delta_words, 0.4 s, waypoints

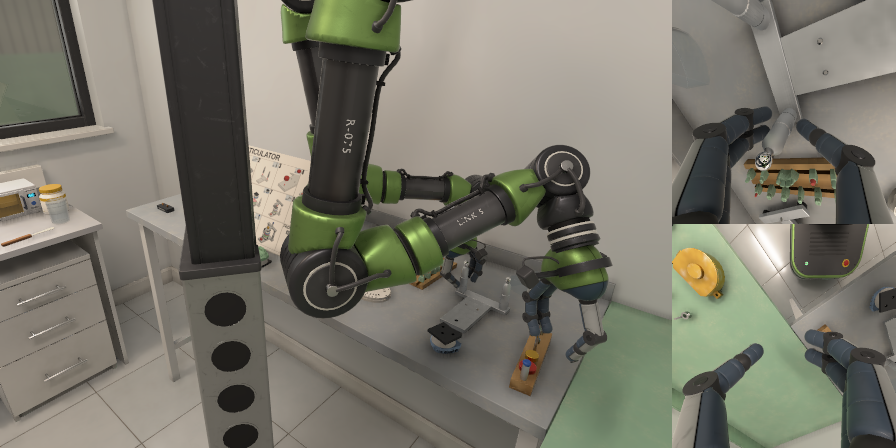R 325 417 519, 0 100 0, -32 0 95, 45, tips 0 -31 145, 12 30 147, -12 30 147. L 328 589 967, 24 96 11, -89 26 -38, 27, tips 0 22 145, 12 -21 146, -12 -22 146. Base. Camera 639, 0 41 91, 100 0 0

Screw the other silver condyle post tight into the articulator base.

R right 0 tipaway 0 close 1t500500500i500500500m500500500 L right 2 near 1 ccw 58t500501500i500500500
